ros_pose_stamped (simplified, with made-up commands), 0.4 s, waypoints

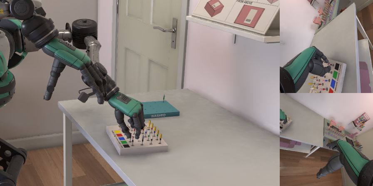R 370 -419 293, 0 0 -100, 100 0 0, 96, tips 15 -12 123, 21 106 124, 4 106 125, -13 107 122, -28 104 102. L 528 -72 59, 22 12 -97, -84 53 -12, 5, tips 15 -32 125, 16 -61 126, 6 -44 74, -10 -40 66, -21 -39 59. Camera 438 -1421 614, 8 95 -30, 100 -7 4
right_pose: {position: {x: 0.3703, y: -0.4186, z: 0.2933}, orientation: {x: -0.707, y: -0.707, z: 0.000, w: 0.001}}
right_gripper: {position: 0.0960}
right_thumb: {thumb_x: 0.0149, thumb_y: -0.0120, thumb_z: 0.1231}
right_index: {index_x: 0.0211, index_y: 0.1056, index_z: 0.1242}
right_middle: {middle_x: 0.0039, middle_y: 0.1063, middle_z: 0.1253}
right_ring: {ring_x: -0.0126, ring_y: 0.1067, ring_z: 0.1216}
right_little: {little_x: -0.0282, little_y: 0.1044, little_z: 0.1022}
left_pose: {position: {x: 0.5283, y: -0.0719, z: 0.0587}, orientation: {x: -0.482, y: 0.867, z: -0.002, w: 0.126}}
left_gripper: {position: 0.0050}
left_thumb: {thumb_x: 0.0146, thumb_y: -0.0323, thumb_z: 0.1246}
left_index: {index_x: 0.0155, index_y: -0.0610, index_z: 0.1257}
left_middle: {middle_x: 0.0063, middle_y: -0.0437, middle_z: 0.0743}
left_ring: {ring_x: -0.0097, ring_y: -0.0398, ring_z: 0.0657}
left_little: {little_x: -0.0212, little_y: -0.0393, little_z: 0.0592}

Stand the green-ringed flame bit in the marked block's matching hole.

right_pose: {position: {x: 0.3702, y: -0.4185, z: 0.2935}, orientation: {x: -0.707, y: -0.707, z: 0.000, w: 0.001}}
left_pose: {position: {x: 0.5492, y: -0.0107, z: 0.0902}, orientation: {x: -0.479, y: 0.869, z: 0.001, w: 0.123}}
left_gripper: {position: 0.0052}
left_thumb: {thumb_x: 0.0147, thumb_y: -0.0321, thumb_z: 0.1246}
left_index: {index_x: 0.0150, index_y: -0.0618, index_z: 0.1258}
left_middle: {middle_x: 0.0062, middle_y: -0.0437, middle_z: 0.0744}
left_ring: {ring_x: -0.0100, ring_y: -0.0402, ring_z: 0.0650}
left_little: {little_x: -0.0209, little_y: -0.0393, little_z: 0.0593}
